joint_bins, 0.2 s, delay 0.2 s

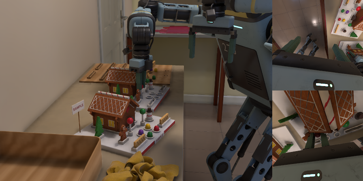R joints 120 21 -104 93 -85 78 120, 506 -72 72, 1 -1 -100, -76 -65 0, 20. L joints 148 58 -101 118 -66 98 -81, 401 271 265, 0 0 -100, 64 -77 0, 110. Torso joints 434. Base. Camera 920 1105 501, -30 -89 -34, -95 32 -1

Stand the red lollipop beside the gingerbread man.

128 128 128 128 128 128 128 81 128 128 128 128 128 128 128 255 128 128 128 128
